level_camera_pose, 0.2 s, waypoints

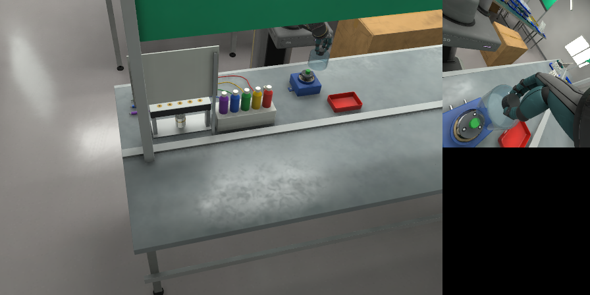R 466 1053 1536, 0 100 -1, 80 1 61, 25, tips 13 19 104, 20 56 106, 6 57 106. Base. Camera 1249, 3 74 67, 100 -3 0
R616763634500600499580501561025t500500500i500500500m500500500 B500500500

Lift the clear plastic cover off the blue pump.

R636768642500600501600500492009t502514497i499492498m500494498 B500501500
